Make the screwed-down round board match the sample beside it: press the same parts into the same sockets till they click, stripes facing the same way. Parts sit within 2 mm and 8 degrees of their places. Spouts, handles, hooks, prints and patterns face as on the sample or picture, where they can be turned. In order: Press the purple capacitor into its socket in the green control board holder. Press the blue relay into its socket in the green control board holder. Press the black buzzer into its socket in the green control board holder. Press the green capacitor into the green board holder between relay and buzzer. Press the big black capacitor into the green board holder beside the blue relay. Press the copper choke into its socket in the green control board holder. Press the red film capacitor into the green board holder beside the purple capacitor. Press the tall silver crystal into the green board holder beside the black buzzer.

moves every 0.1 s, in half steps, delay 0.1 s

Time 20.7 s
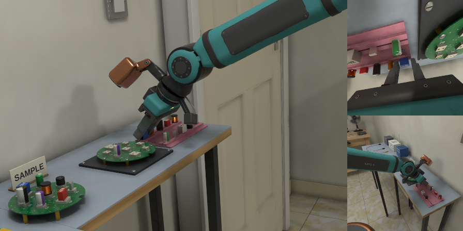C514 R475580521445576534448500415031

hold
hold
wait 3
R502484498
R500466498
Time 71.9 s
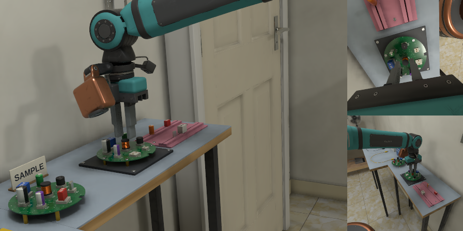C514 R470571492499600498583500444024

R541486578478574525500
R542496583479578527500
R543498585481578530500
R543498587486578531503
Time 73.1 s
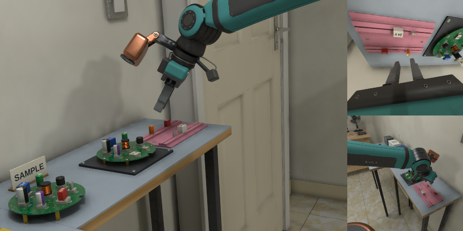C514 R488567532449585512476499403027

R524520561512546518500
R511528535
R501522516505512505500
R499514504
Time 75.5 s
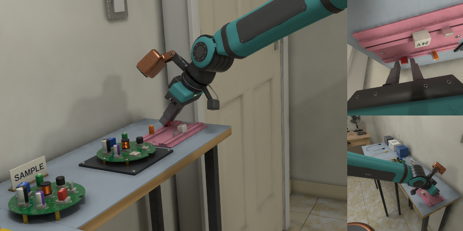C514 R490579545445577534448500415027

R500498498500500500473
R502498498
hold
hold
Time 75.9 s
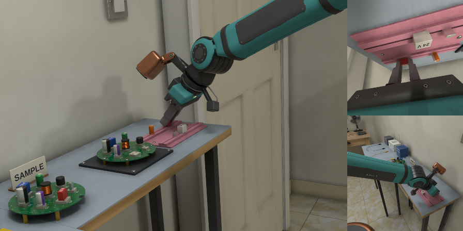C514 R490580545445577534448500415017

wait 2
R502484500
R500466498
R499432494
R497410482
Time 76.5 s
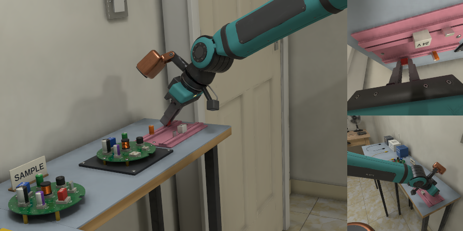C514 R490579545445577533448500415017

R488416447
R478438408
R468466376
R463484360
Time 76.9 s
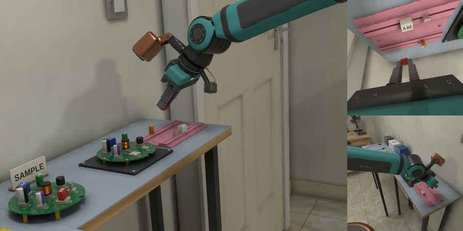C514 R489567539446577534448500415017

R462492355
R462496353
R462498353
R462498353
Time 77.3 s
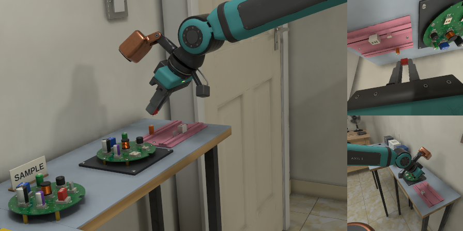C514 R483565517446577534447501415017

R462498353
R463500358
R468512378498500500500
R476526405
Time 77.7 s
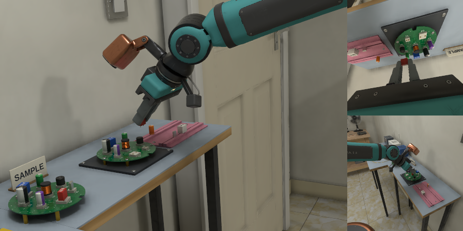C514 R477565495446577534447501415017

R487536441
R494536469
R498526488
hold
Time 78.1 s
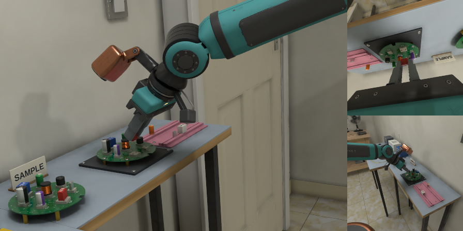C514 R473569483446577534447500415017

hold
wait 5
R502498502
hold
hold
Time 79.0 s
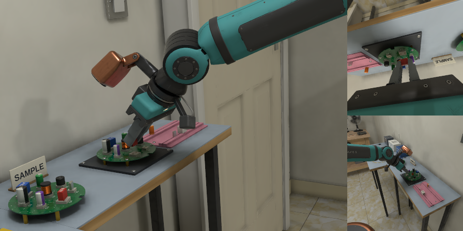C514 R473571482446577534447500415017

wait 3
R502496500
hold
hold
R504508499
R504520499
R502526500
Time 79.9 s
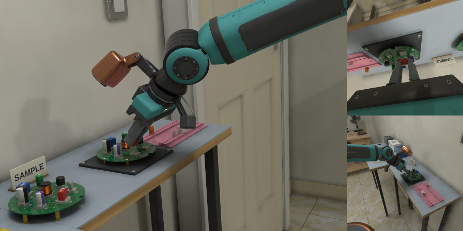C514 R473572483446577534447500415017

R500524500
R500520500
R500520502
R498520502
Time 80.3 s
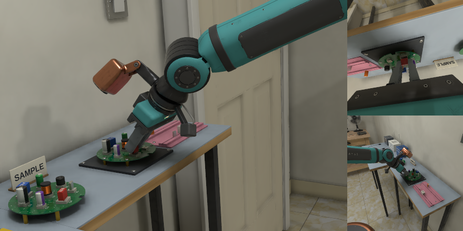C514 R473576483446577534447500415017

R498522502
R498524502
hold
hold
hold
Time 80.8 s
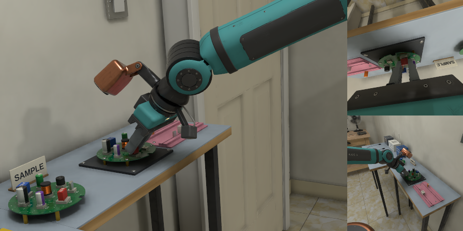C514 R473576483444576534447500415017

R498516500
R500508500
R500502500
R502496500
R502494500
hold
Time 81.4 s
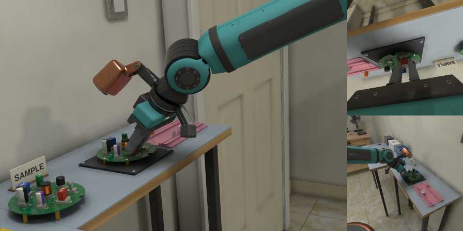C514 R473576483446577534447500415017

hold
hold
R502494500500500500510
R502494500500500500507
hold
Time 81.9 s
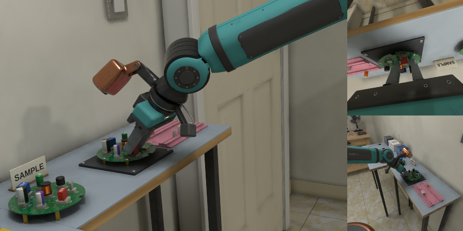C514 R473576483446577533447500415027

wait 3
R502486500
R504470501
R510446510
R519430523
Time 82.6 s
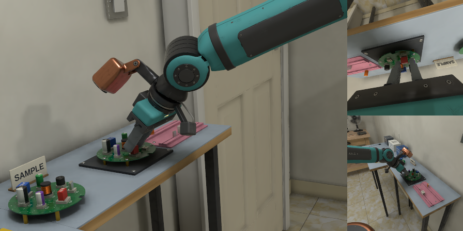C514 R473574483446577533447500415024

R538440552
R558464580
R573486602
R579496613
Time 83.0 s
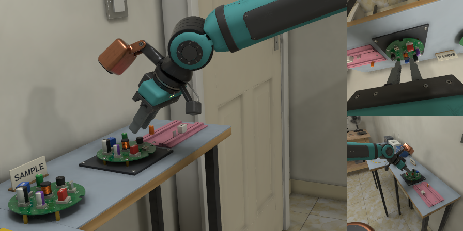C514 R478566489446577533447500415024

R581502615
R581506613
R573512602502500500500
R560518588
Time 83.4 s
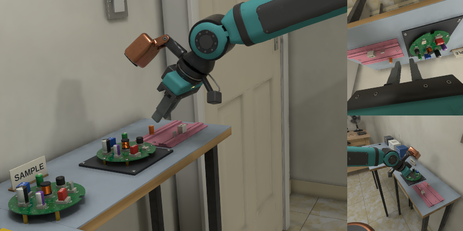C514 R490566507446577533448499415024

R538526562
R519530537
R507524515
hold
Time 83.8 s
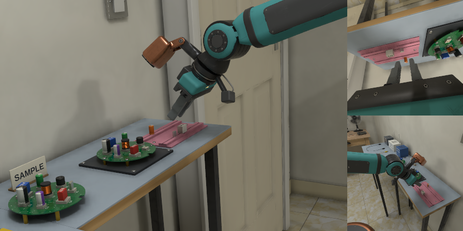C514 R497569518446577533448500415024

hold
hold
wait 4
R498506500
R496516503
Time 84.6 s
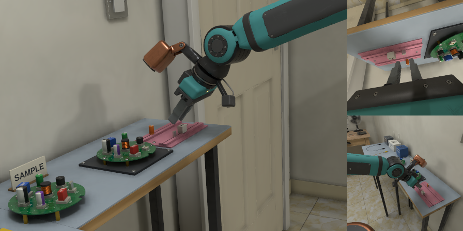C514 R497571519446577534448500415024

R494530503
R493538505
R493538505
R494534503
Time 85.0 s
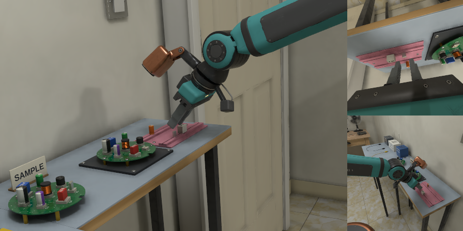C514 R496575519446577533448500415024

R498522502
R500510500
hold
R500500500500500500476
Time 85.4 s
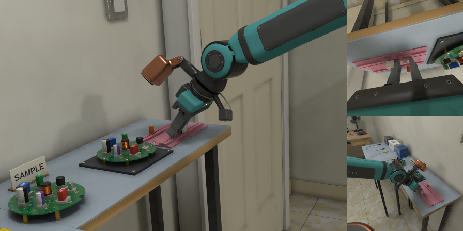C514 R495580520446577534448500415024

hold
hold
R502498498
hold
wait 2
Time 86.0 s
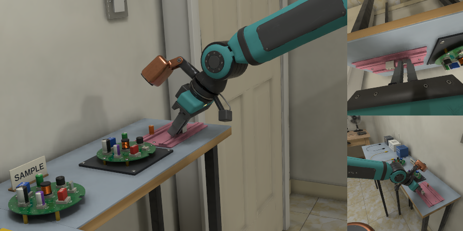C514 R495580520446577534448500415011

hold
R502486500
R502470500
R500444500
R497422493
R483420467
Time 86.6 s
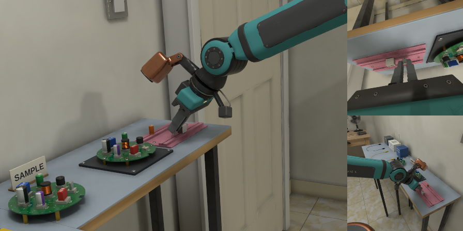C514 R495577520446577533448500415011

R466430437
R450454410
R439476394
R437490386
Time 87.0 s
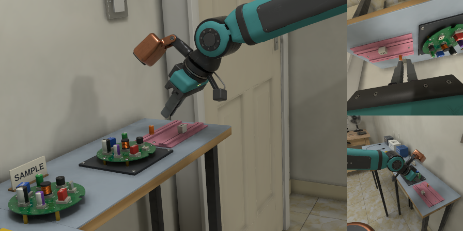C514 R491566513446577534447500415011

R438500388
R450514408
R465528433
R480536461
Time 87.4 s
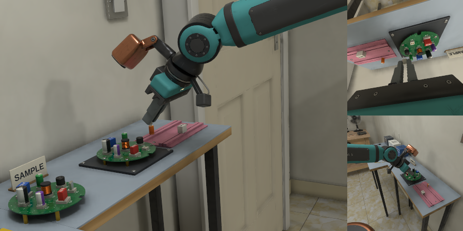C514 R481565496446577534447501415011

R492534479
R498522492
hold
hold
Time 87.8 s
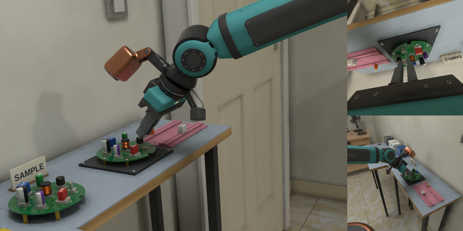C514 R479571491446577534448500415011

R502500500
hold
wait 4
R502508500
R502520500
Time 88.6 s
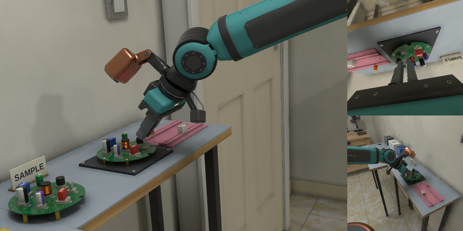C514 R479571491446577533448500415011

R502526500
R500526500
R500522500
R498518500
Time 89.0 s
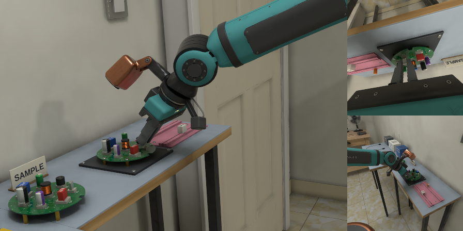C514 R479575491446577534448500415011

R496520503
R496524503
hold
hold
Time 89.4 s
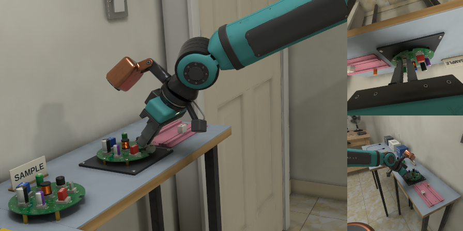C514 R479576491445576534448500415011

hold
R498516502
R498508500
R500502500
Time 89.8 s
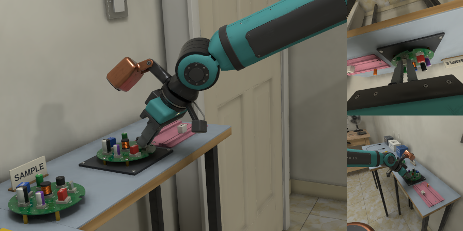C514 R479576491445576534448500415011

R500496500
R502494500
hold
hold
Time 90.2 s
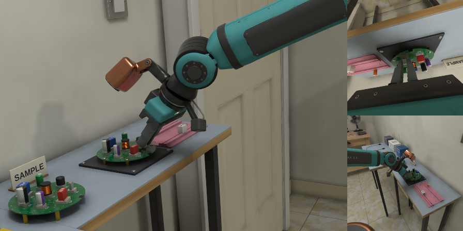C514 R479576491446577533448500415011

hold
R502494500500500500510
R502494500500500500507
hold
hold
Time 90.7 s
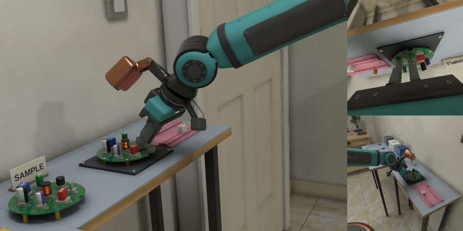C514 R479576491446577533448500415018

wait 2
R502486500
R500472500
R500446498498500498500
R495428495495498493500
R489432486488496480500
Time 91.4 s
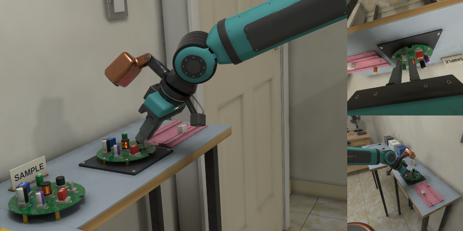C514 R478572491446577533448500415018

R477444478482492469509
R457460467482486469500
R440466461487482476510
R433470460497480496500
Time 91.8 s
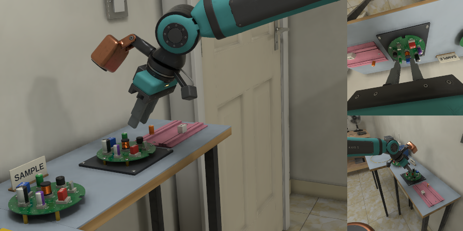C514 R475563489456586526450500413027

R437472467507482515504
R453478476510488522500
R469482486508492523500
R482488493505496515500
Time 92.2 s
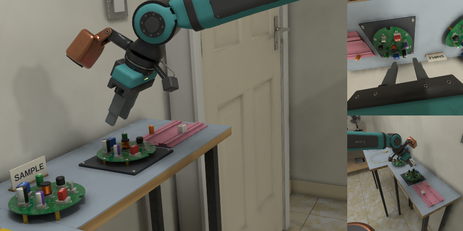C514 R465559483452585522459500409040

hold
hold
hold
hold
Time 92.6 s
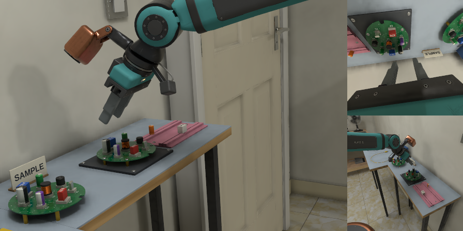C514 R463558483447581523461500408040

hold
hold
hold
hold
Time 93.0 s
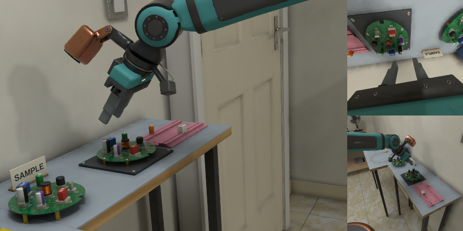C514 R463558483446581523461500408040

hold
hold
hold
hold
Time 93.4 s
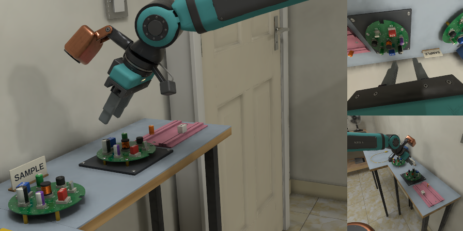C514 R463558483446581523461500408040

done
